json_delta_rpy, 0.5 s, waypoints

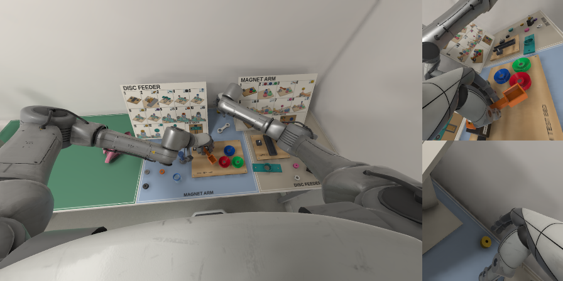R 767 -123 50, 0 0 -100, 99 17 0, 89, tips 10 -2 134, 25 103 136, 7 104 135, -11 44 71. L 465 -13 64, -2 -8 -100, -50 86 -6, 11, tips 16 -36 134, 25 -64 136, 7 -64 135, -11 -47 60. Base. Head -5 57. Camera 126 -6 693, 54 -5 -84, -9 -100 0

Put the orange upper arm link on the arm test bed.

{"right": {"position": {"x": 0.5, "y": 0.4, "z": -0.1}, "thumb": {"thumb_x": -0.2, "thumb_y": 0.1, "thumb_z": 0.0}, "index": {"index_x": 0.0, "index_y": 0.2, "index_z": 0.0}, "middle": {"middle_x": 0.0, "middle_y": 0.3, "middle_z": 0.1}, "ring": {"ring_x": 0.0, "ring_y": -0.1, "ring_z": -0.1}}, "left": {"position": {"x": -0.1, "y": -0.2, "z": -0.1}, "rotation": {"roll": -0.1, "pitch": 0.0, "yaw": -0.2}, "grip": 0.22, "thumb": {"thumb_x": -1.1, "thumb_y": 6.9, "thumb_z": -0.1}, "index": {"index_x": 0.2, "index_y": -8.4, "index_z": 0.1}, "middle": {"middle_x": 0.0, "middle_y": -8.4, "middle_z": 0.1}, "ring": {"ring_x": 0.0, "ring_y": 1.0, "ring_z": 3.0}}}
